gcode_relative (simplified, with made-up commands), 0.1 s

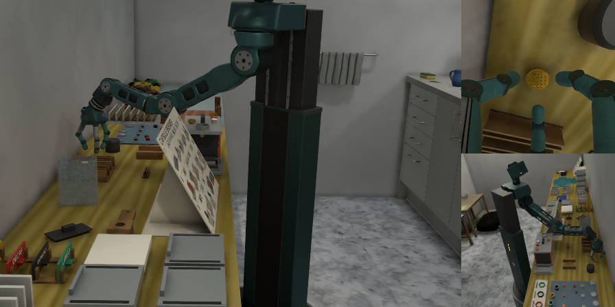R 258 -599 46, 0 0 -100, -55 84 0, 54, tips 0 -35 153, 30 17 153, -31 18 153. Base. Camera 1470 1143 620, -72 -63 -27, -66 75 3

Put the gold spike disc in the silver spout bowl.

G91 G1 X0.2 Y-0.1 Z-7.1 A0.1 B-0.2 C0.0 S53.4
